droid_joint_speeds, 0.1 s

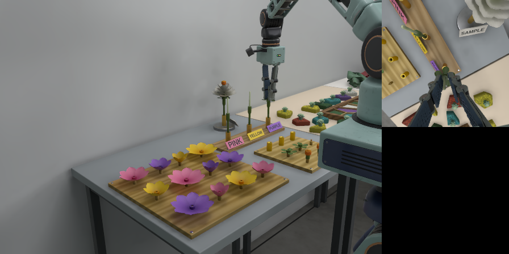R joints 28 52 -3 68 2 60 -106, 573 -307 135, -1 0 -100, 97 -26 -1, 21. Torso joints 384. Base. Camera -254 817 475, 71 -62 -32, -67 -75 -4

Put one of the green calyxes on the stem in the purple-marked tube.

[-0.01, -0.14, 0.00, -0.06, -0.01, 0.19, 0.02, 0.85, 0.001, 0.000, 0.000, 0.00]
